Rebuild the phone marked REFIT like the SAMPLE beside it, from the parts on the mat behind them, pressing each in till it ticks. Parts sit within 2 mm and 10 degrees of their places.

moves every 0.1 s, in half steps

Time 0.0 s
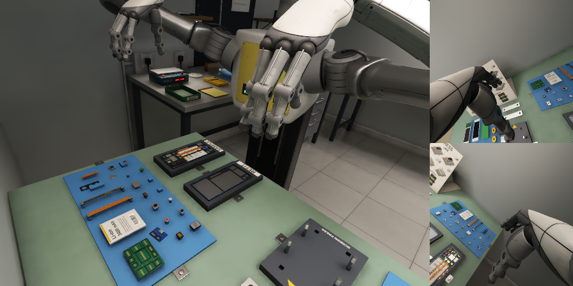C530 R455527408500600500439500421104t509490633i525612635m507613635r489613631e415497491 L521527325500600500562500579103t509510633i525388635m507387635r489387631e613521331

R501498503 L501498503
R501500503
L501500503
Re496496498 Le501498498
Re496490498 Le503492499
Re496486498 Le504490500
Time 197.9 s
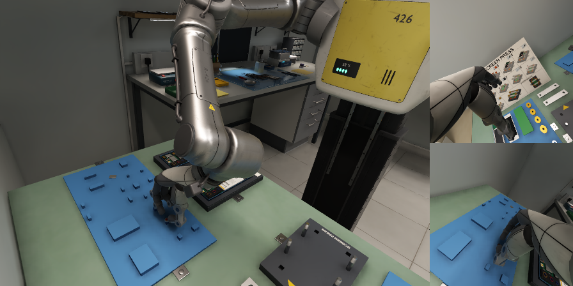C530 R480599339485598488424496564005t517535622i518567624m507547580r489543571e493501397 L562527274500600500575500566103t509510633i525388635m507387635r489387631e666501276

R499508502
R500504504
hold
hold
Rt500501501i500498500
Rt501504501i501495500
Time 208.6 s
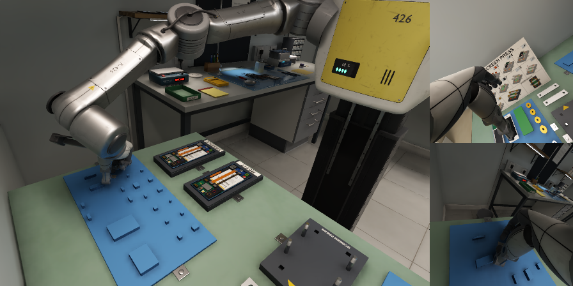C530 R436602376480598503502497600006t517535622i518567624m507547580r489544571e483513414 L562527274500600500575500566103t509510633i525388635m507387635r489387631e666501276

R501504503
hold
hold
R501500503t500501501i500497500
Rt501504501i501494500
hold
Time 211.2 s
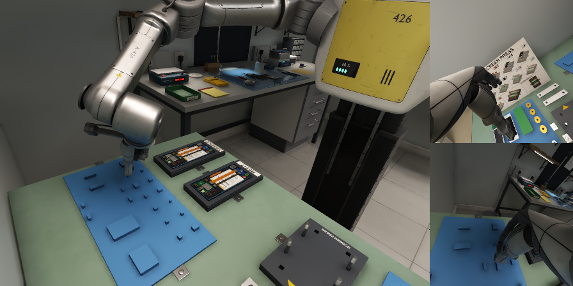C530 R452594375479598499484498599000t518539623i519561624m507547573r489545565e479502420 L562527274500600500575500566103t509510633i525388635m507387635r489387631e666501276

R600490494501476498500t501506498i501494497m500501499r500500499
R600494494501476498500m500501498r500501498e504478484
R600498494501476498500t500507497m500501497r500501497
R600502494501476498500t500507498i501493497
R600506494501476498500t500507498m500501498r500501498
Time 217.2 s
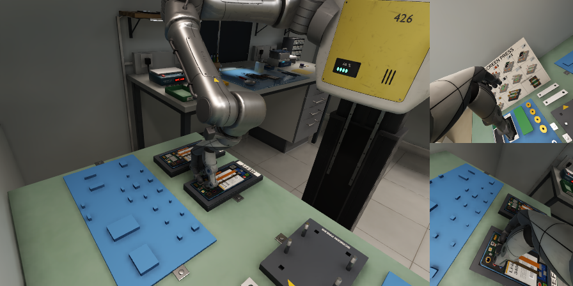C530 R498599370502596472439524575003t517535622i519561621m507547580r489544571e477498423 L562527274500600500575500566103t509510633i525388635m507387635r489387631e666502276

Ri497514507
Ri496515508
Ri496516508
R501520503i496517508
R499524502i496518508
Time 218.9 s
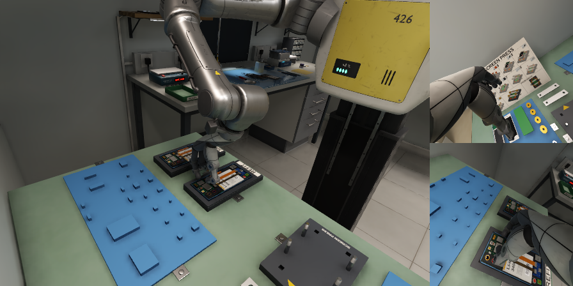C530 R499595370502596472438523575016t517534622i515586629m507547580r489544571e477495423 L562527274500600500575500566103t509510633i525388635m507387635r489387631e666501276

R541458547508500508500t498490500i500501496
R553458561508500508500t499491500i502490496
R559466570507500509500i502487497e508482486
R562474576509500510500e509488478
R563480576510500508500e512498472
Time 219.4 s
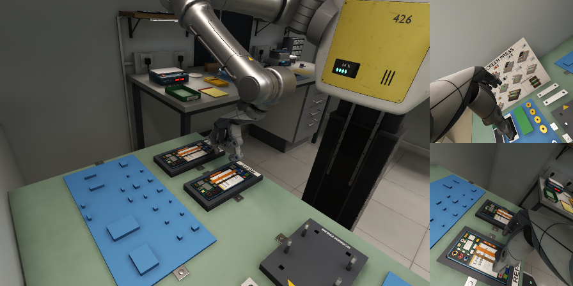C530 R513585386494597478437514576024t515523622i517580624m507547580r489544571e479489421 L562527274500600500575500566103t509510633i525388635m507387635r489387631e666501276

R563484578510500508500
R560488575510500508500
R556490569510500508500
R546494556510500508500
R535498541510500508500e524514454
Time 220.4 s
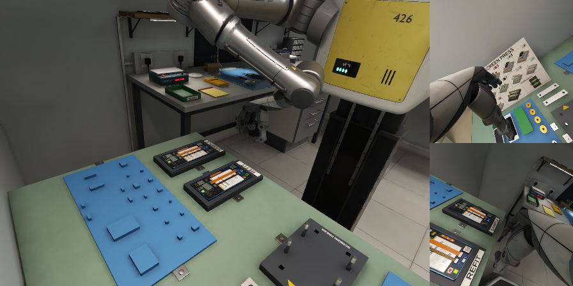C530 R529582406485598488436500577024t515523622i517579624m507547580r489544571e486493406 L562527274500600500575500566103t509510633i525388635m507387635r489387631e666501276

hold
hold
hold
hold
hold
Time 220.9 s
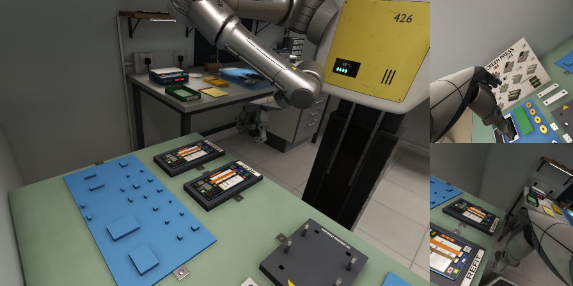C530 R529582406485598488436500577024t515523622i517579624m507547580r489544571e486494406 L562527274500600500575500566103t509510633i525388635m507387635r489387631e666501276

hold
hold
hold
hold
hold
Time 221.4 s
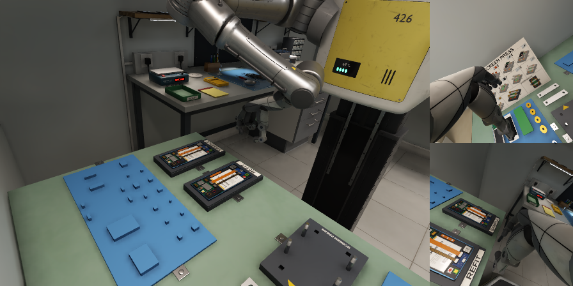C530 R529582406485598488436500577024t515523622i517579624m507547580r489544571e486494406 L562527274500600500575500566103t509510633i525388635m507387635r489387631e666501276

done
